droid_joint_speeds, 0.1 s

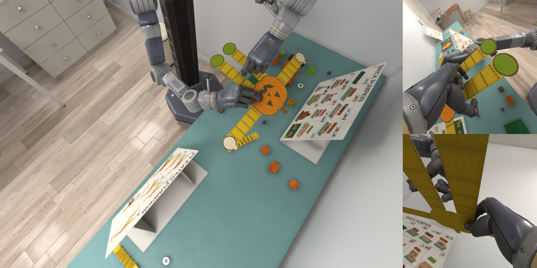R joints 15 41 -21 71 115 -41 -76, 663 -37 328, 54 80 -27, 28 13 95, 0, tips 15 40 124, 24 49 125, 6 50 125, -10 41 59, -20 38 54. L joints 12 88 -48 60 86 -94 -20, 554 6 342, -12 -3 -99, -36 93 2, 37, tips 15 -11 112, 15 -82 114, 6 -44 72, -10 -40 63, -22 -40 57. Torso joints 556. Base. Camera 910 -362 920, -35 14 -93, 47 88 -4

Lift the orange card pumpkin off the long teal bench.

[0.00, 0.00, 0.00, 0.00, 0.00, 0.00, 0.00, 1.00, 0.000, 0.000, 0.000, 0.000, 0.000, 0.000, 0.000, 0.000, 0.000, 0.000, 0.000, 0.000, 0.000, 0.000, 0.000, -0.07, 0.21, 0.09, -0.21, 0.04, -0.13, -0.02, 0.61, 0.000, 0.000, 0.000, 0.000, 0.000, 0.000, 0.000, 0.000, 0.000, 0.000, 0.000, 0.000, 0.000, 0.000, 0.000, 0.000, 0.000, 0.000, 0.00]
